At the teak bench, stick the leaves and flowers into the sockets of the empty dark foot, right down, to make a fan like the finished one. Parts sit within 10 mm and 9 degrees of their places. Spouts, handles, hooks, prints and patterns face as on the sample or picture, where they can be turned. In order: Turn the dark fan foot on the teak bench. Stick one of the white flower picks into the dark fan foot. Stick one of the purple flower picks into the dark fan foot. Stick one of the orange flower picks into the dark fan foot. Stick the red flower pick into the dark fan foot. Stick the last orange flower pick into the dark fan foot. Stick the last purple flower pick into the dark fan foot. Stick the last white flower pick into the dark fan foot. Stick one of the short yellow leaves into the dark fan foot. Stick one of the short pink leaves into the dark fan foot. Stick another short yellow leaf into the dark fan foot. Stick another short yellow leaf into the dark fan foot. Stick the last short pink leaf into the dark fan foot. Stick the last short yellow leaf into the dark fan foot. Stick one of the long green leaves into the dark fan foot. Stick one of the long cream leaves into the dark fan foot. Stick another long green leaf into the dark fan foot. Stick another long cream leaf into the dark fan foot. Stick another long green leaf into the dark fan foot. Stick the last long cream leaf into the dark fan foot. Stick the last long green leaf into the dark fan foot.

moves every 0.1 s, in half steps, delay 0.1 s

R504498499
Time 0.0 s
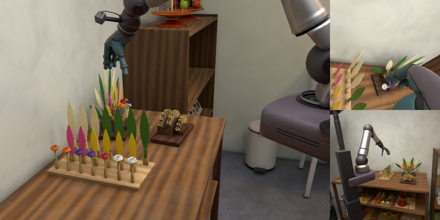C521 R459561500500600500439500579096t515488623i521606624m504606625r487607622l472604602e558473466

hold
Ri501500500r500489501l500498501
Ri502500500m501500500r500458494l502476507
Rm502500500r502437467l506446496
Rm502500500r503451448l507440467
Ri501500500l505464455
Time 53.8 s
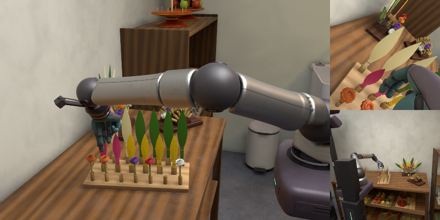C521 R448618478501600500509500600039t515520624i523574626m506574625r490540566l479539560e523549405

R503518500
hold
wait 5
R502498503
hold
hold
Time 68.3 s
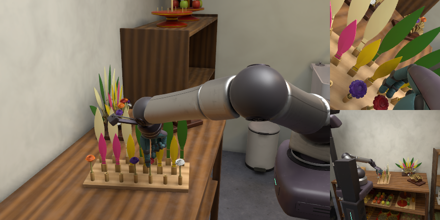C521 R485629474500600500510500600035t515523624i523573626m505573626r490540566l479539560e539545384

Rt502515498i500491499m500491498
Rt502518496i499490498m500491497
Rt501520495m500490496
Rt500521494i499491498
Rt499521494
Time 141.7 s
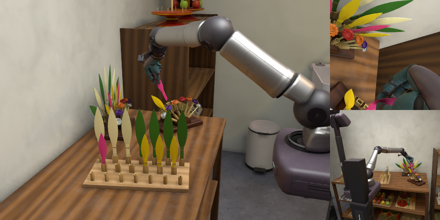C521 R491596588535591521434509575000t517543623i522555624m503554621r490540567l478539560e535532482

R523546508506500501500
R521546509
R519540509
R518536512
R517536510
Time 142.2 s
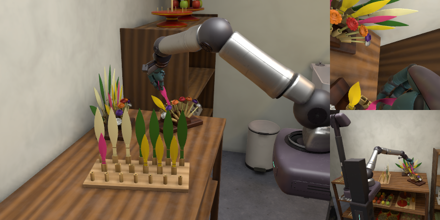C521 R494605590535591524434506575000t517543623i522555624m503554621r490540567l478539560e535533482

R517538510e491516509
R519538509
R515528507
R511516505
hold
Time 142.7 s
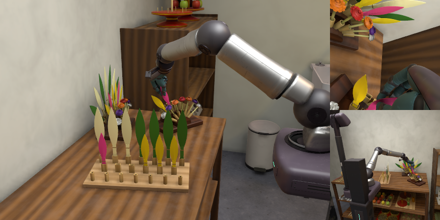C521 R497611592535591524434506575000t517543623i522556624m503554621r490540567l478539560e534535484

hold
R504500499t499502499i499495498m501496498
R500492497t500499500i500499500m500499500
R494474492t500499500i500502500m499502500
R486454483500502500500t500498499i500505500m499505500
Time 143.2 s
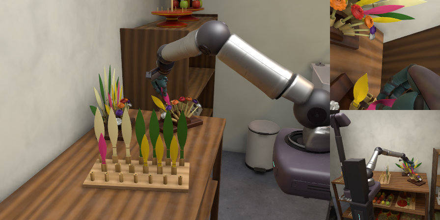C521 R497611592535591524434506575000t517540624i522556624m503554622r490540567l478539560e534535484

R477426467500504503500t499491500i500508501m500509502
R472408451499510506500t499490501i501508501m501509503
R476398431499516508500t499492501i501503501m502504503
R482400412498522511500i501501501m502502502
R493410394498526514500m503501501
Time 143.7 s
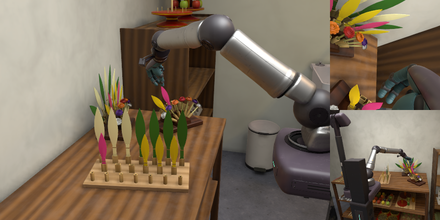C521 R492596583533592521438504579019t516530624i523564625m504564625r490540567l478539560e535530477

R504422382498528514500e516464392
R515438374496530515500e522468383
R520450370496530515500
R525462367496530515500
R526470364498530514500
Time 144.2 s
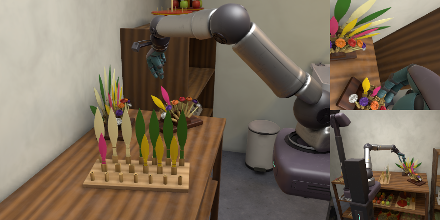C521 R493581558526596513455500589020t515530624i523565626m506564625r490540567l478539560e539522454

R527478363498530514500
R529486361496530515500
R529494361496530515500e549506383
R529502361496530515500e551516385
R528510360498530514500e549526386
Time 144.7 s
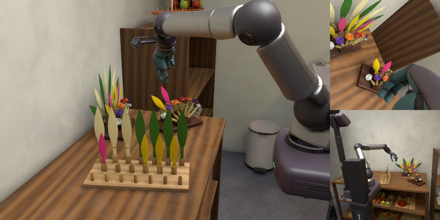C521 R498578529517598507475497597020t515530624i523565626m506564625r490540567l478539560e549519430

R527520363496530515500e552530391
R527534365496530515500
R525550374496530515500
R523574388498528514500
R521594406497526512500
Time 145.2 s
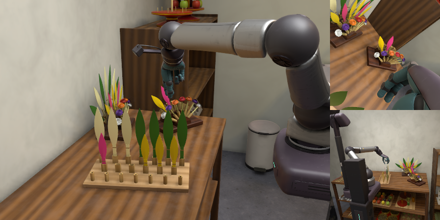C521 R502584500506600502497498600020t515530624i523565626m506564625r490540567l478539560e560526407

R517608434497522510500
R513608459496516508500
R508590480
R506566491500504503500
R503538498
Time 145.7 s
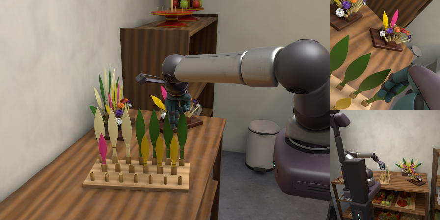C521 R504606489500600500510500600020t515530624i523565626m506564625r490540567l478539560e562537396

hold
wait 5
R502500503
hold
hold
hold
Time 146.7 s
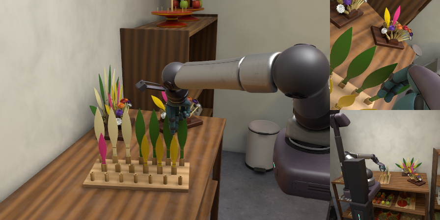C521 R504609489500600501510499600020t515530624i523565626m506564625r490540567l478539560e561538395

R503520500498500501500
R504542499e488520494
R504564499
R503572500
R503566500
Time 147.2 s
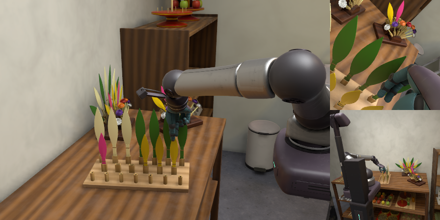C521 R504616488500600500510500600020t515530624i523565626m506564625r490540567l478539560e560540395

R503550500
R504530502
hold
hold
hold
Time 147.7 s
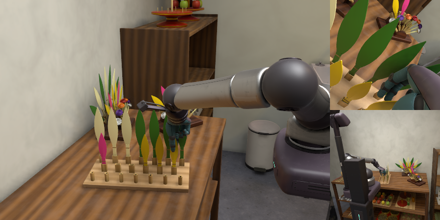C521 R504624488500600500510500600020t515530624i523565626m506564625r490540567l478539560e557544395

hold
Rt501513499i498492499m498491497
Ri498490497m498490496
Rt501514498i498490497m499491496
Rt501508498i499490496m500492496
Rt501511496i499491496m500492496
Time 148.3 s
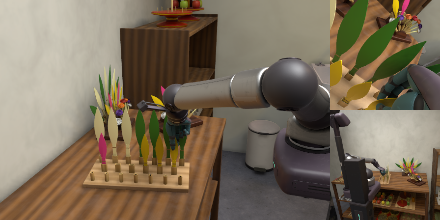C521 R504624488500600500510500600000t516541624i521555623m505555621r490540567l478539560e557544395

Rt502517494i499490496m500492497
Rt502521491i499490495m500492496
Rt502523489m500491495
Rt502524488
Rm502491494
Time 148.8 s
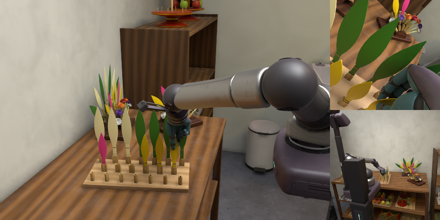C521 R504624488500600500510500600000t516542623i521555623m503553621r490540567l478539560e557544395

hold
hold
R501484502
R501466502
R501440502
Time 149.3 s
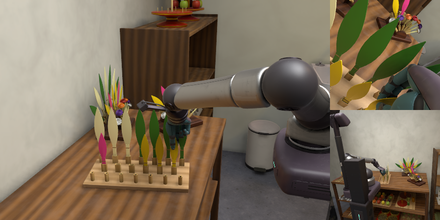C521 R504623488500600500510500600000t517543623i521555623m506554621r490540567l478539560e557544395

R503418500
R502392503
R502376506e530458508
R502366513e527458513
R503364518
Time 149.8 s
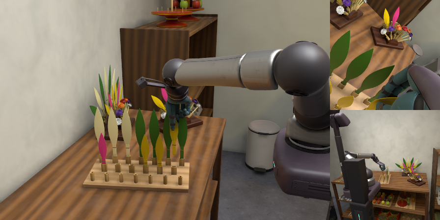C521 R504604489500600500510500600000t517543623i521556623m506554621r490540567l478539560e562537396

R504364529
R505368541
R505376558500498500500
R504386574499496498500
R503404594499488498500
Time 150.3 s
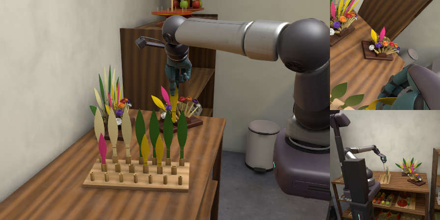C521 R504577496500600500509500600000t517543623i521556623m506554621r490540567l478539560e565527402

R501424612500480497500
R502452626500472497500
R501472635499468496500
R500490638499466496500
R500500640500466497500e476464611
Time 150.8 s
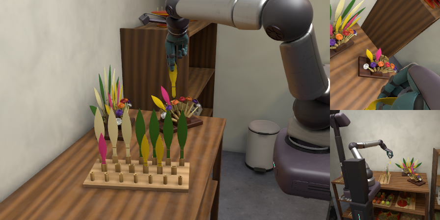C521 R504564520503600499493501600000t517543623i521556623m506554621r490540567l478539560e561515420

R501508639500464497500e476474611
R500514638500464497500e475480616
R500520638502464496500
R500526638500466497500
R499532636500466497500
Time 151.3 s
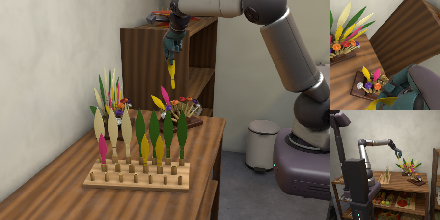C521 R504566549507600500468502595000t517543623i521556623m506554621r490540567l478539560e556509444

R501538635500466497500
R499544633500464497500
R500550630499464496500
R501554629500464497500e481544632
R502560624500466497500
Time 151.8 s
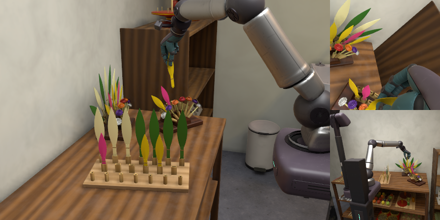C521 R504574577510599502446504584000t517543623i521556623m506554621r490540567l478539560e552512471

R505568610500472497500
R505572590499480498500
R506568560500488500500
R506556535
R503534515
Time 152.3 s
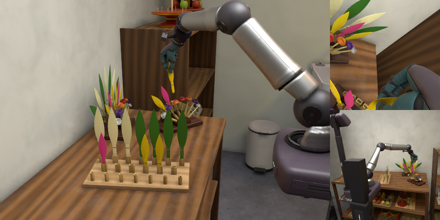C521 R505587597512599504433505574000t517543623i521556623m506554621r490540567l478539560e549522493

hold
R502504499
hold
hold
hold
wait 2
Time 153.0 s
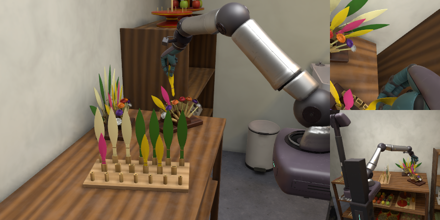C521 R505591598512599504433505574000t517543623i521556623m506554621r490540567l478539560e549524495

R502498496
hold
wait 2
R505512497503500500500
R508526497506498501500
R510542497
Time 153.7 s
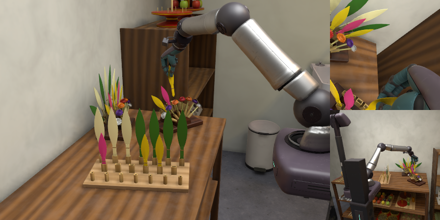C521 R505592598511599505433504574000t517543623i521556623m506554621r490540567l478539560e549523495

R510548500504498502500
R510548503
R507542503
R507540503
R508540501
